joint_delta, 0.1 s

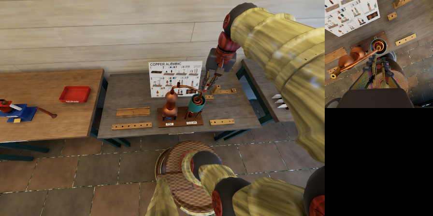R joints 9 -22 19 107 0 76 13, 386 -58 427, 1 -1 -100, -37 -93 1, 12. Torso joints 120. Base. Camera 37 187 872, 47 -3 -88, -6 -100 0

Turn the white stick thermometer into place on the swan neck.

R427513479466505543487497
